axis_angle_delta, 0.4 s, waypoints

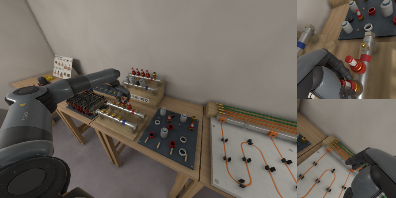R 401 -365 404, -1 0 -100, 100 0 -1, 96, tips 17 -13 122, 29 106 123, 6 107 125, -18 107 121. L 608 426 131, -13 14 -98, -63 75 19, 16, tips 17 -28 124, 25 -61 125, 6 -60 124, -14 -43 56. Base. Head 22 36. Camera 131 33 578, 75 30 -58, 37 -93 0

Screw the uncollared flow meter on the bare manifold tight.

right position: 0.0 0.0 0.0
left position: 0.1 0.1 0.0; rotation: 0.02 0.04 1.00 20.9; gripper: 2.1; thumb: 0.0 0.2 0.0; index: 0.0 -0.3 0.0; middle: 0.0 -0.3 0.0; ring: 0.0 0.1 0.1
base: 0.0 0.0 0.0
